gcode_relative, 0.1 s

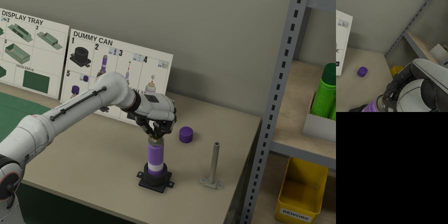R 565 -207 248, 4 -4 -100, 67 -74 6, 1, tips 23 54 176, 34 77 178, 8 76 177, -14 61 80, -31 59 72. Camera -462 -491 1362, 70 17 -70, 26 -97 3

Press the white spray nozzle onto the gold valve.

G91 G1 X-0.3 Y0.2 Z-0.5 A0.0 B0.0 C0.0 S0.0
